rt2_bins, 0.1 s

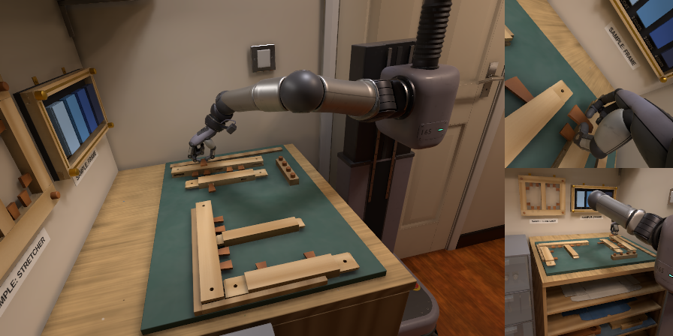R -63 -645 68, -1 -2 -100, -1 -100 2, 4, tips 15 27 90, 16 50 92, 5 37 56, -9 36 49. Base. Camera 749 -624 449, -87 14 -46, 20 98 -8

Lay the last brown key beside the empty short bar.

0 142 141 128 128 128 127 255 128 128 128 128 128 128 128 128 128 128 128 128 128 128 128
